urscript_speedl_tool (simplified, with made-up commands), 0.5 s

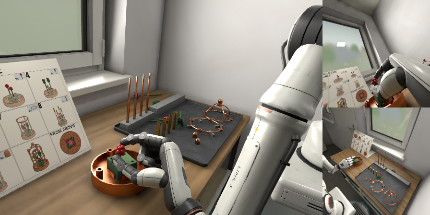R -60 312 483, -87 13 47, 29 -64 71, 11, tips 21 43 177, 22 89 178, 9 62 93, -15 60 83, -31 58 75. Base. Camera 412, 4 36 93, 99 -11 0

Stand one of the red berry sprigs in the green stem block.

speedl(in_tool([0.000, -0.002, -0.005, 0.00, 0.00, 0.02]), a=5)
rq_move(228)
set_thumb([-0.002, -0.015, 0.002])
set_index([-0.001, 0.016, 0.003])
set_middle([0.000, 0.000, 0.000])
set_ring([0.000, 0.000, 0.000])
set_little([-0.001, 0.000, 0.003])
set_base([0.000, 0.000, 0.000])
